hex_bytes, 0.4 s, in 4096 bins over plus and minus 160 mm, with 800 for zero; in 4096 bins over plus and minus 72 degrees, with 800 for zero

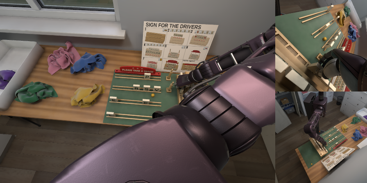R 261 565 303, 34 93 17, -94 32 10, 8, tips 13 30 104, 19 51 103, 3 51 102, -8 34 55, -18 33 50. Base. Head -32 64. Camera 654, 0 90 44, 100 0 0

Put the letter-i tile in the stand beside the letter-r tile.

81C829828800800800FFF800800800800800800800800800800800800800800800800800800800800
